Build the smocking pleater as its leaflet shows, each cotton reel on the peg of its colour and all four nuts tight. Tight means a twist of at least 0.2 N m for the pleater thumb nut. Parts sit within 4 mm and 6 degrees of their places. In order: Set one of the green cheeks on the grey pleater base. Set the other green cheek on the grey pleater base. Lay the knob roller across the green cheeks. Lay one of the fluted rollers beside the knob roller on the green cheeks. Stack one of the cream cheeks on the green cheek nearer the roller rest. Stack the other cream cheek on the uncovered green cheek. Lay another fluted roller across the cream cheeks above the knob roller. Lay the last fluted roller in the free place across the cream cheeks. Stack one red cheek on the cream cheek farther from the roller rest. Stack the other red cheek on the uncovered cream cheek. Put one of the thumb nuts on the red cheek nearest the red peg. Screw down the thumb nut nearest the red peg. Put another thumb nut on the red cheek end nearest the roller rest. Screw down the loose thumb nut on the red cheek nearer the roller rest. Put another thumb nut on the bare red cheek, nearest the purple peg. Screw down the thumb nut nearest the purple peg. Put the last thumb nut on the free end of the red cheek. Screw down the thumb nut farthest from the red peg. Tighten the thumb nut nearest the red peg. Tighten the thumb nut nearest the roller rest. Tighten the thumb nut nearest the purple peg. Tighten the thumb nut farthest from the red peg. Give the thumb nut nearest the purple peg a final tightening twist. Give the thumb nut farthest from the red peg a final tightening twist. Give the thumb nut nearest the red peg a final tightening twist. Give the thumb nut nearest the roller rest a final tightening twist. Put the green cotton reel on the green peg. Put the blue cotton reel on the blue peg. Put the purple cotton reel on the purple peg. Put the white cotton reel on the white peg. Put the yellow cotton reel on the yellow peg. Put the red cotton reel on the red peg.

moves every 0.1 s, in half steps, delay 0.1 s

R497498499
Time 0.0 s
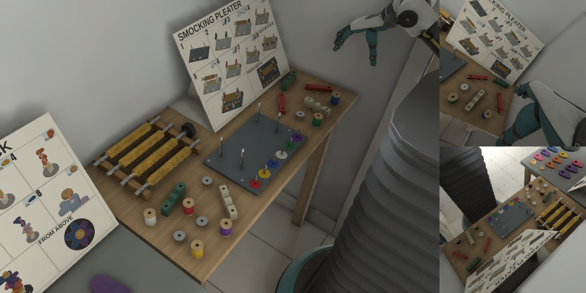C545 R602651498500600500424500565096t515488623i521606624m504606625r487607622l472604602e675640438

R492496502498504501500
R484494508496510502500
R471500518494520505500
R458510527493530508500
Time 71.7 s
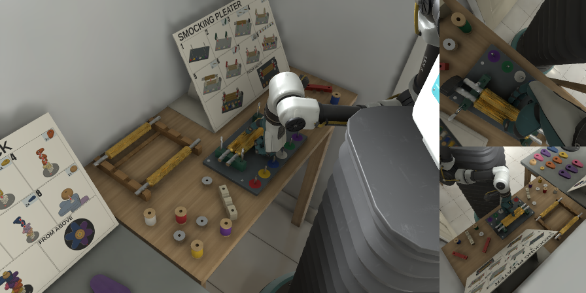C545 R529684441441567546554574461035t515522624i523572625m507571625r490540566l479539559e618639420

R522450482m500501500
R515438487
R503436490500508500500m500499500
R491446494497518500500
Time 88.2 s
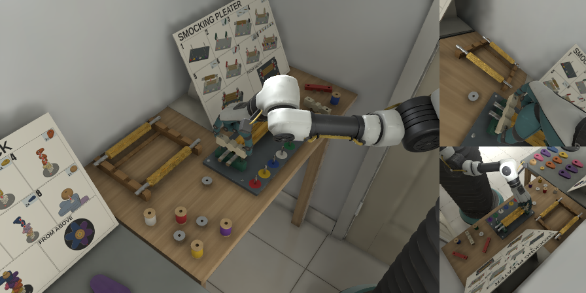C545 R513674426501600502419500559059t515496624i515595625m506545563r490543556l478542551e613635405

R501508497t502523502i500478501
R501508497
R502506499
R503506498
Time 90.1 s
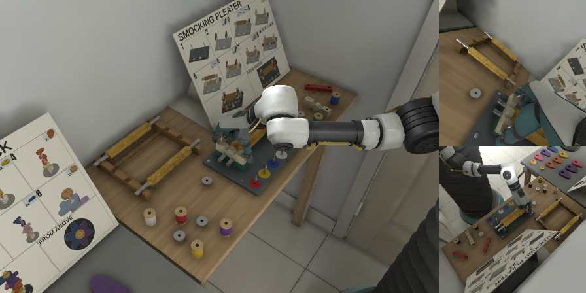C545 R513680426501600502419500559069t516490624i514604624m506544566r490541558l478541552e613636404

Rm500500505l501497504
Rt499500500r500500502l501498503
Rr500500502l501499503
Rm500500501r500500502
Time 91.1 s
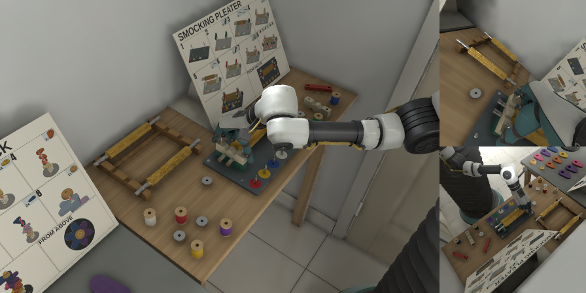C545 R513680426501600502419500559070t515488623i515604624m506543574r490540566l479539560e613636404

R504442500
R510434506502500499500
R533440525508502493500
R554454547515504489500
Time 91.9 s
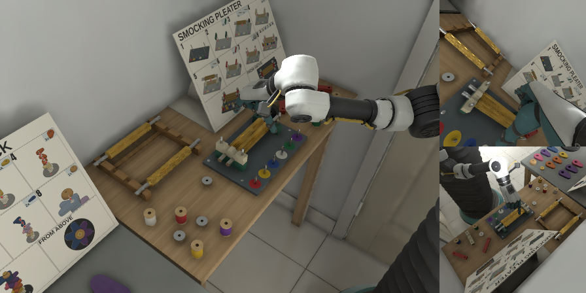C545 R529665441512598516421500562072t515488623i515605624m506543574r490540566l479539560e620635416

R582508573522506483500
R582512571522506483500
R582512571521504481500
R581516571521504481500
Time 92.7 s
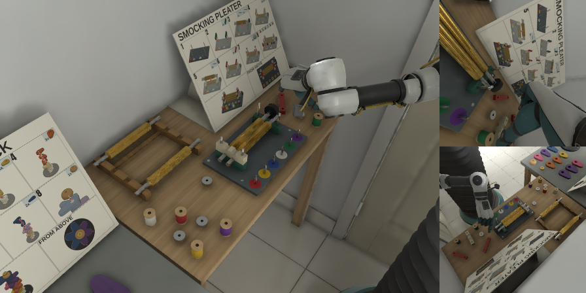C545 R562671471536584540425500567072t515488623i515605624m506543574r490540566l479539560e642627439

R574526566520504482500
R567528558516504484500
R553528546514502488500
R536524530509502492500
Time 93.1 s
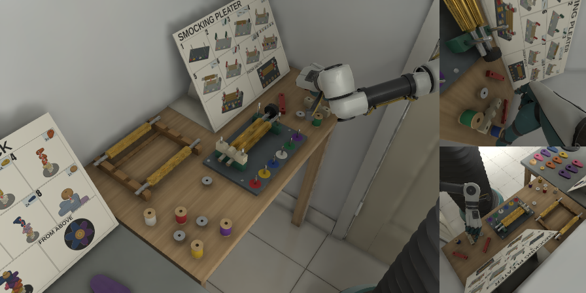C545 R577676485547574549427500569072t515488623i515605624m506543574r490540566l479539560e650622445

R519520517
R507514505
R502506499502500499500
hold
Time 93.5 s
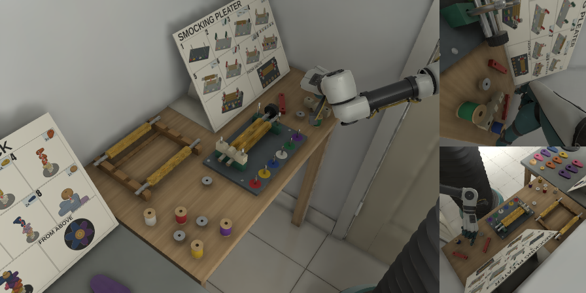C545 R581680488549571551428500569072t515488623i515605624m506543574r490540566l479539560e653622445

hold
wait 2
R496498498
hold
hold
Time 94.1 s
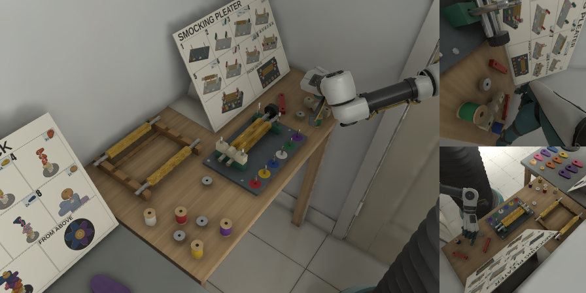C545 R581680488549571551428500569072t515488623i515605624m506543574r490540566l479539560e652623444

hold
R500510496
R500524496
R498538497
R498540497
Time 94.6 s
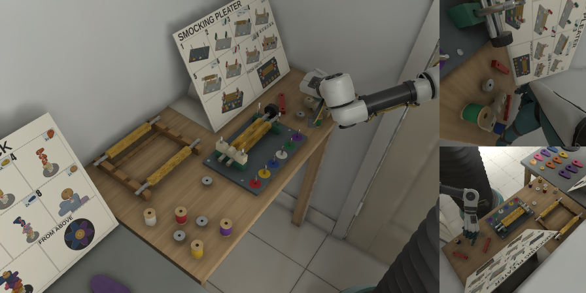C545 R581683488549571551428500569072t515488623i515605624m506543574r490540566l479539560e652625442

R498534497
R499522498
hold
R501502497
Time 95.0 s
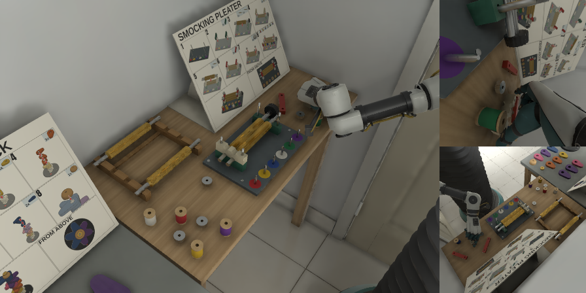C545 R580690488549571551428500569072t515487623i515605624m506543574r490540566l479539560e650629437

hold
Rt500509502i500489502
hold
Rt500506502i500496501
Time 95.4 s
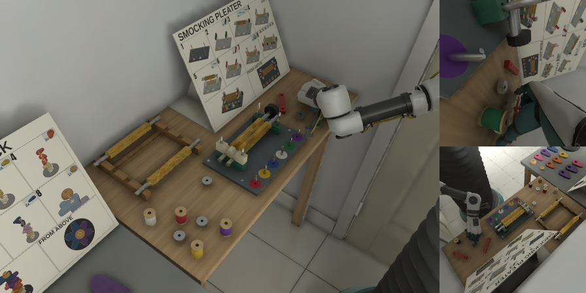C545 R580690487549571551428500569066t515490623i515599625m506543574r490540566l479539560e650629437

Rt501512503i500496501m500500499r500500499l500500499
Rt501512503i500493502m500500497r500500497l501500498
Rt501513503i500489503l501500497
Ri500487503m500500497r500500497
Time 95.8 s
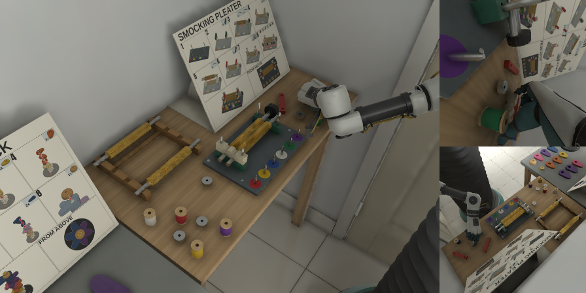C545 R580690487549571551428500569064t514493624i515601625m506543572r490540564l479539558e650629437

Rt502513502i500484503m500500497r500500497l500500497
Rt502514502i500483503m500500497r500500497
R501494497t502516502i500484503m500500497l500501498
R502478495t500516502i500485503m500500497r500501498
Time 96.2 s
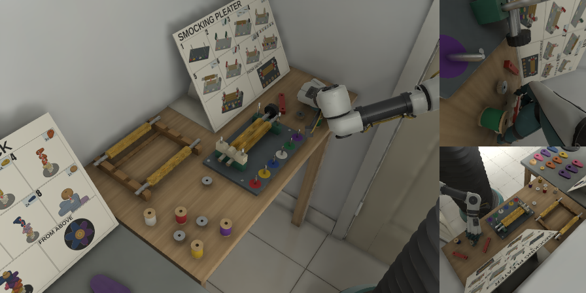C545 R580690488549571551428500569060t516496625i515598626m506543568r490540561l479539555e650629437

R504458486500498500500t499516502i500483503l500501498
R510436465500496500500t499518502i501481503m500501498r500501498
R519424444500494500500t500513500m500501498l500501498
R526420428500494500500t501508500i501495500r499501498
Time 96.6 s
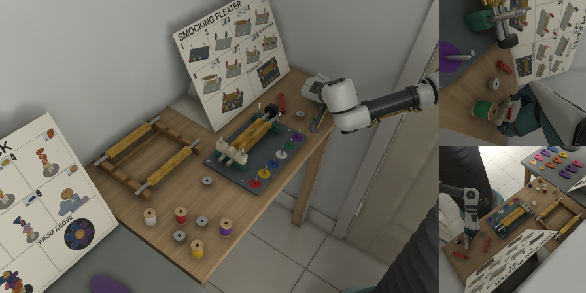C545 R582682483548571552427500568036t515512627i516581629m506544565r490541558l479540553e653626440

R521432435501494497500t500487498i499517497m500499509r500499508l500499507
R512462464i499517496m500499510
R502488487i499513497
Ri500502499
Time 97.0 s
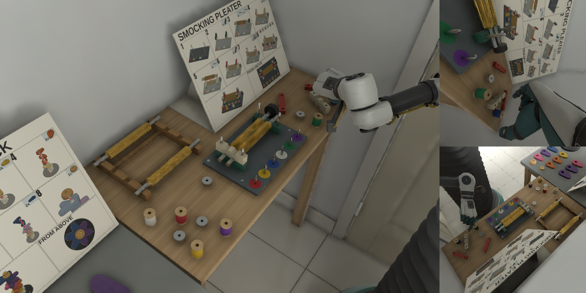C545 R585671473546570554424500565050t515503625i515594626m506543573r490540565l478539559e660622443

R497498499500500500500t500502500i500499500
R490488490498500504500t500501500i500500501
R475476480492500507500t500494500i500506500
R450468464485500513500t500487499i500510498
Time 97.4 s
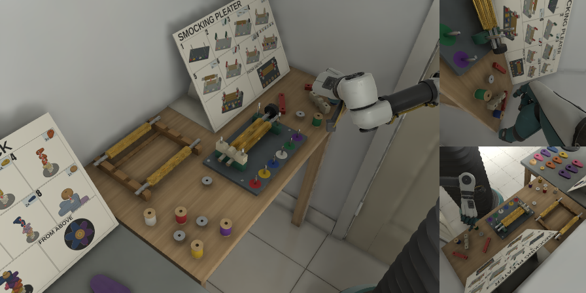C545 R584671473545572553424500565052t515502625i515595626m506543574r490540566l478539560e659622443

R425470448475500521500t500487498i500509497
R409474437471500526500i500506498
R404478432469500527500
R412482437471500526500
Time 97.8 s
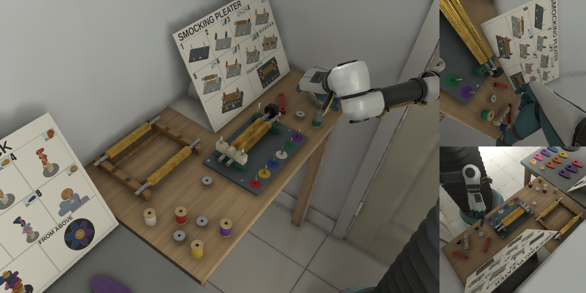C545 R569666462534585540424500565071t515488623i515606623m506543574r490540566l478539560e652625441

R427486447475500521500
R448492461481500515500
R464492472488500511500
R479494484493500508500
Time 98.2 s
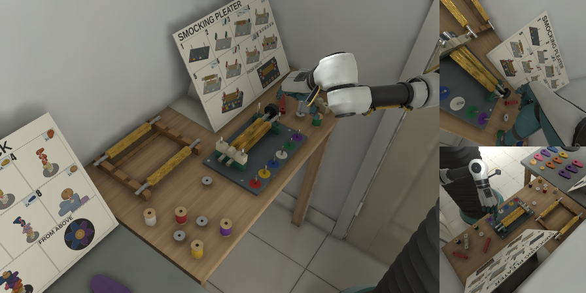C545 R555664452523594525424500565072t515488623i515606623m506543574r490540566l478539560e643630435

R492496493
hold
hold
hold
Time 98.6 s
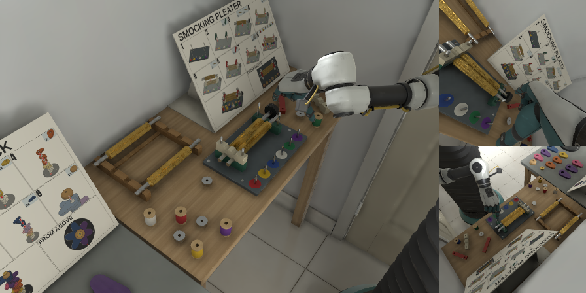C545 R553664451520595524424500565072t515488623i515606623m506543574r490540566l478539560e641631434

hold
B500500498
B502500489
B506500475
B509499460
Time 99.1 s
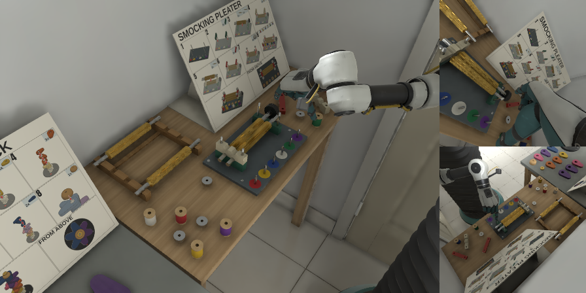C545 R555664453520595523426500567072t515488623i515606623m506543574r490540566l478539560e642631434

B512499448
B514499438
B516499432
B517499427
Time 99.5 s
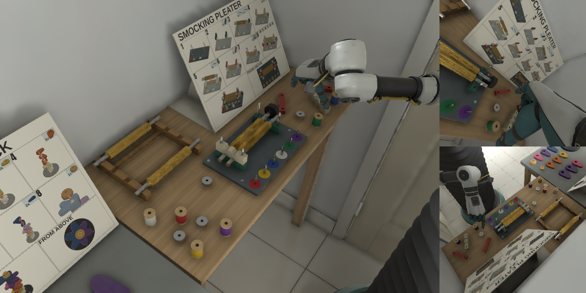C545 R569664468524595519438500578072t515488623i515606623m506543574r490540566l478539560e650631435

B516499426
B515498429
B515498435
B513499443
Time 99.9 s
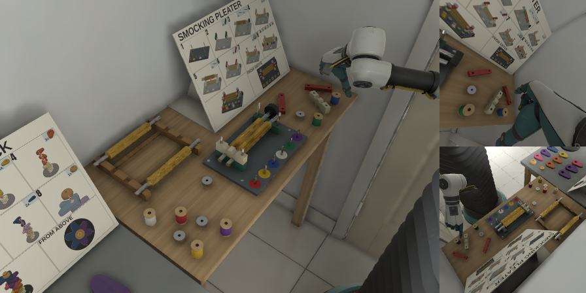C545 R590664483528595514456500590072t515488623i515606623m506543574r490540566l478539560e663630434

B510500454
B507500468
B504500483
hold
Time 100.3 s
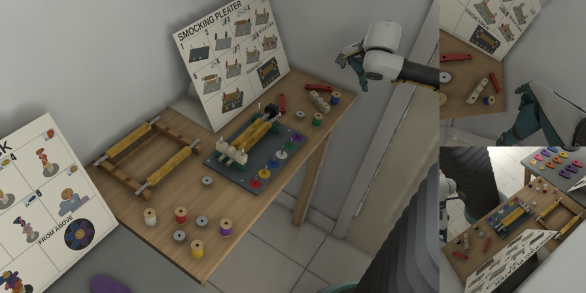C545 R603664490529595510467500594072t515488623i515606623m506543574r490540566l478539560e671631431

hold
hold
hold
hold
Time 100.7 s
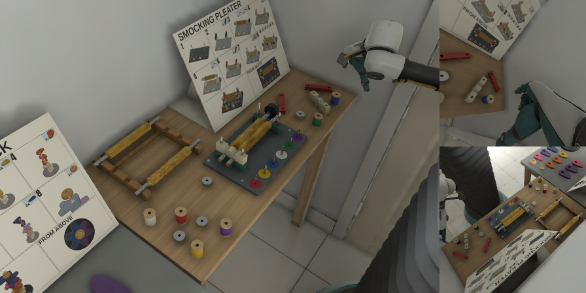C545 R604664490529595510467500595072t515488623i515606623m506543574r490540566l478539560e671631431

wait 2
R486504501499498506500
R472514504496496511500
R450528510492492521500
R436538514489488526500
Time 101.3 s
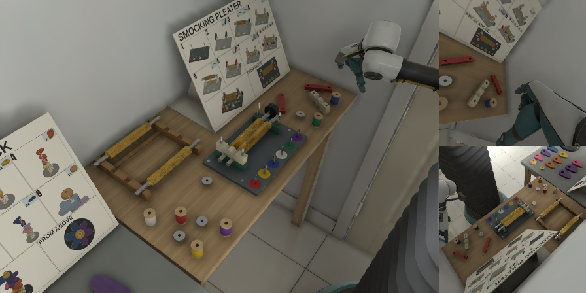C545 R600666491524597509466500594072t515488623i515606623m506543574r490540566l478539560e670631431

R431544515487488530500
R435542513488488528500
R448538509491492523500
R464530507494494515500
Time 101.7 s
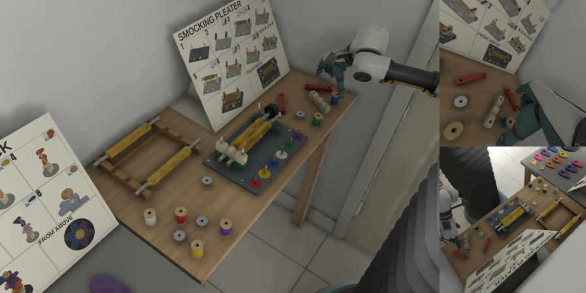C545 R586675494506600502458500591072t515488623i515606623m506543574r490540566l478539560e666632431

R480520502498496508500
R491512499500498504500
R499506497
hold
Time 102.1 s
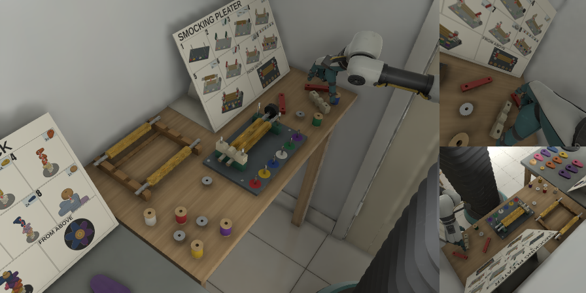C545 R583679494500600500456500590072t515488623i515606623m506543574r490540566l478539560e663633430

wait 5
R501496498
hold
hold
hold
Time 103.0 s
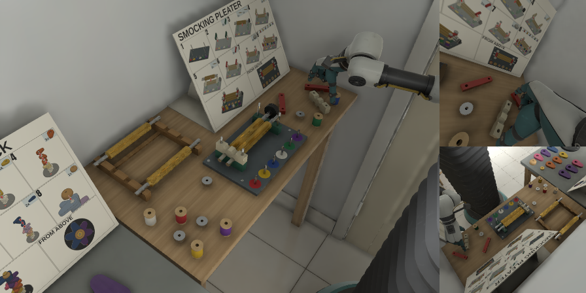C545 R583680494500600500456500590072t515488623i515606623m506543574r490540566l478539560e663633430

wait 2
R503510499
R508524498500502500500
R508538498
R505540499
R501534498
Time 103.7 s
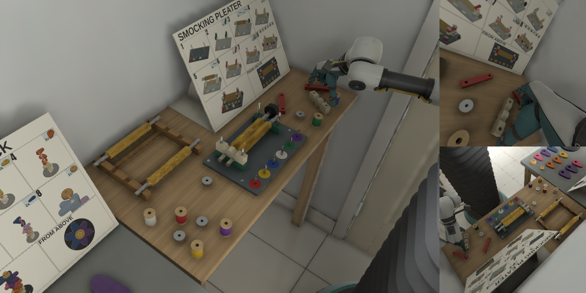C545 R584684494500600500457500590072t515488623i515606623m506543574r490540566l478539560e663634429

R499522497
hold
hold
R501498498
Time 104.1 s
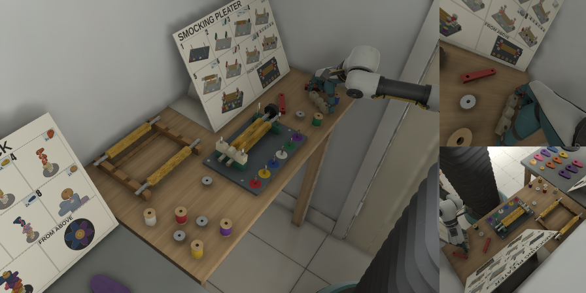C545 R584690494500600500457500590072t515488623i515606623m506543574r490540566l478539560e662635427

Rt500510502i500489502
hold
Rt500508501i500491501
Rt500501500i500498500
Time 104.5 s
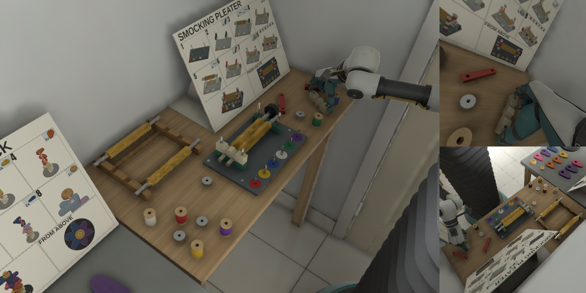C545 R584690494500600500457500590061t515495624i515597625m506543574r490540566l478539560e662635427

Rt500509502i500490502m500500499r500500499l501500499
Rt501517502i501483502m500500497r500500497l501500497
Rt501523502i501478502
Rm500500497r500500497l501500497
Ri501478501m500500497r500500497l500500498
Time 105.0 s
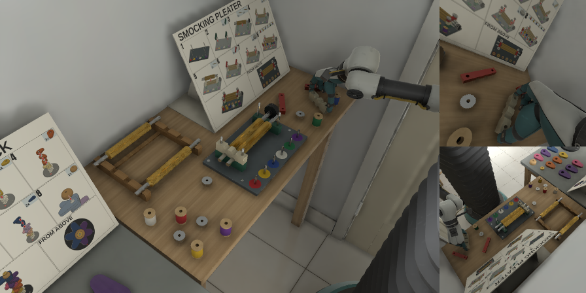C545 R584690494500600500457500590058t515496625i515596625m506543572r491540563l479539557e662635427

Rm500500497l500500498
Rm500500497r500500497l500500498
hold
Rt500522501m500500497r499500497l500501498
R499494497
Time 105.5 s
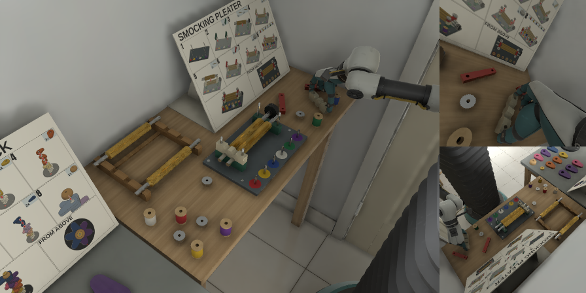C545 R584690494500600500457500590058t515496625i515596626m506543567r491540559l479539554e662635427

R496480495m500500497r500501498l500501498
R487464490500496500500
R466450475500490500500
R445444459500482500500m500501499r499501499l500501499
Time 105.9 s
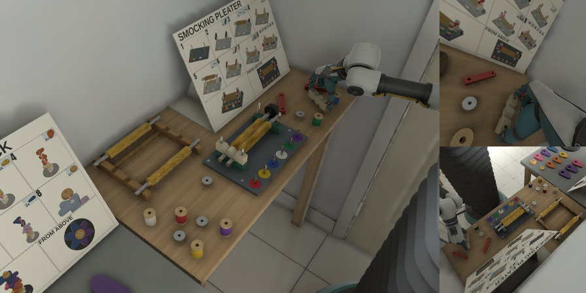C545 R583686493500600500456500590058t515496624i515596626m506543564r491541557l478541552e662635427

R427444446500476500500
R422446440500474500500
R418452438500474500500m500501499r500502499
R416456437500472500500
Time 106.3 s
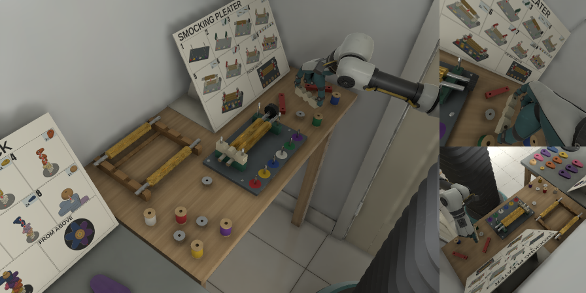C545 R569676483500600500442500582059t515496624i515596626m506544563r490541556l478542551e654637423

R415458436500472500500
R416460434500472500500
R420464439500474500500
R427470443500476500500
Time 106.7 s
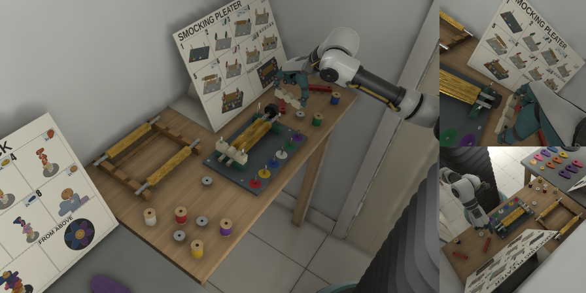C545 R552668470500600500428500569059t515496624i515596626m506545563r490543556l478542551e638639415

R441478454499480502500
R457488466499484502500
R477498480
R490506489500496500500
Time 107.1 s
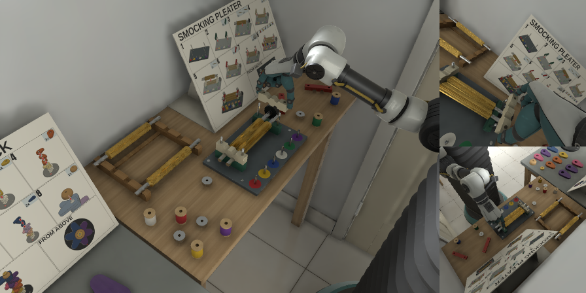C545 R541665462500600500419500559059t515496624i515596626m506545563r490543556l478542551e627638409

hold
hold
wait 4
R504496498
hold
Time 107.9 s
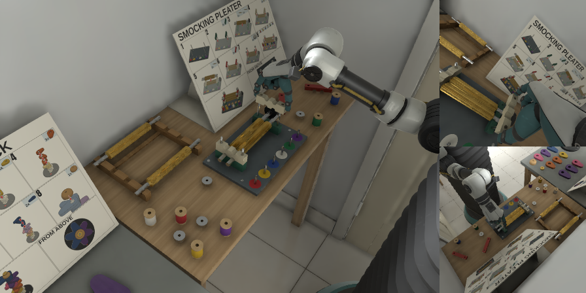C545 R540666462500600500419500558059t515496624i515596626m506545563r490543556l478542551e626638408

hold
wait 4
R498496499
R497498501
R496500502503502499500
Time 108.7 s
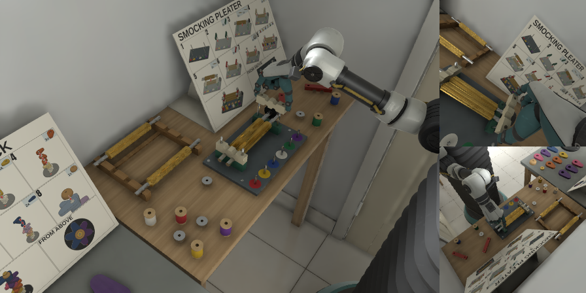C545 R540666462500600500419500558059t515496624i515596626m506545563r490543556l478542551e626638408

R496500502
R497502501
R498504499500502500500
R501508498
